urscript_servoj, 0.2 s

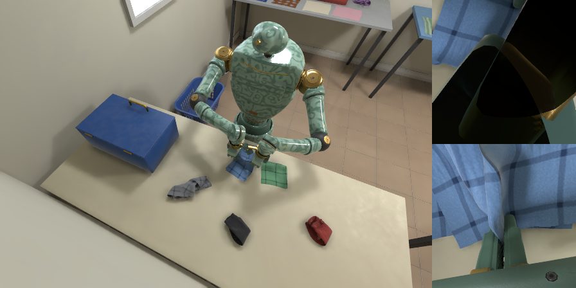R joints 87 9 -79 83 -142 108 132, 531 29 22, 1 12 -99, 100 -8 0, 3. L joints 77 31 -60 97 116 -122 9, 540 122 51, -1 -19 -98, -100 3 1, 3. Torso joints 201. Base. Camera 1077 148 960, -51 -23 -83, -42 91 1
servoj([1.5229, 0.1509, -1.3758, 1.4516, -2.4756, 1.8926, 2.3023]) # right
rq_move(247) # right
servoj([1.3506, 0.5359, -1.0385, 1.7017, 2.0316, -2.1322, 0.1547]) # left
rq_move(249) # left
set_torso([0.201])
set_base([0.000, 0.000, 0.0000])

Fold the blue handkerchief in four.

servoj([1.5237, 0.1498, -1.3757, 1.4481, -2.4741, 1.8930, 2.3001]) # right
rq_move(250) # right
rq_move(248) # left
set_base([0.000, 0.000, 0.0003])
